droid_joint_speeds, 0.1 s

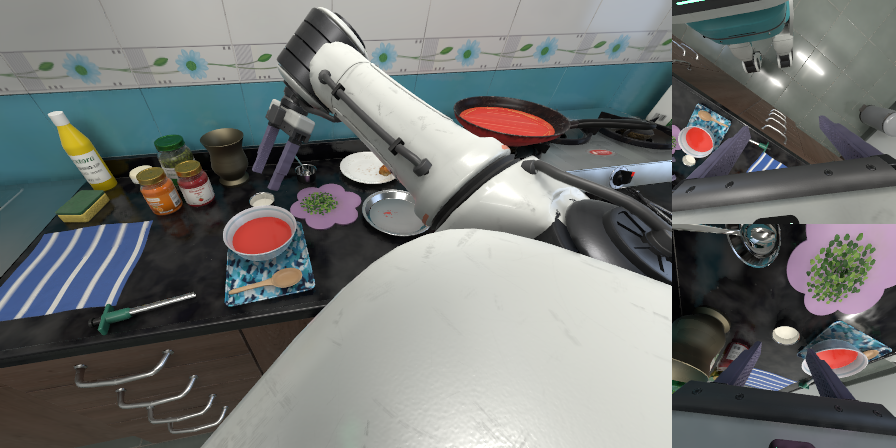R joints 107 17 128 45 75 93 56, 578 -431 95, 19 53 -83, -94 34 0, 83. L joints 136 26 -97 93 -48 100 -111, 372 89 321, 0 0 -100, 0 100 0, 128. Torso joints 331. Camera 118 -69 456, 42 -60 -68, -82 -57 0

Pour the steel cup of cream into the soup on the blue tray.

[-0.04, 0.03, -0.02, -0.07, 0.08, 0.08, -0.07, 0.35, 0.04, -0.04, 0.03, -0.12, 0.04, 0.09, -0.04, 0.00, -0.039]
